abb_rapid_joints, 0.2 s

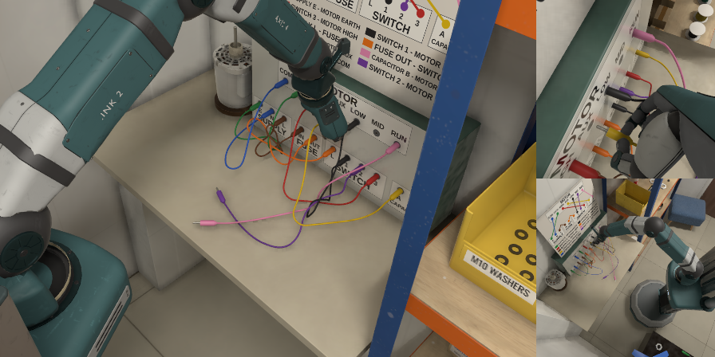R joints 25 52 85 24 112, 670 -253 978, 66 31 -68, -39 -63 -67, 0, tips 16 35 107, 18 54 110, 7 45 62. Torso joints 759. Base. Camera -258 -393 1717, 69 19 -70, 27 -96 1
MoveAbsJ [24.7,51.5,85.3,24.4,112.2], vmax, fine, tool0;
g_MoveTo 0.1;
Set_thumb [16.5,34.6,106.7];
Set_index [18.5,54.4,109.7];
Set_middle [6.6,45.1,62.5];
Set_torso [759.4];
Set_base [0.0,0.0,0.0];

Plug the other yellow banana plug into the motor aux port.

MoveAbsJ [24.6,51.4,85.6,24.4,112.2], vmax, fine, tool0;
g_MoveTo 0.0;
Set_thumb [19.6,53.1,95.6];
Set_index [23.0,36.1,95.7];
Set_middle [6.6,45.1,62.6];
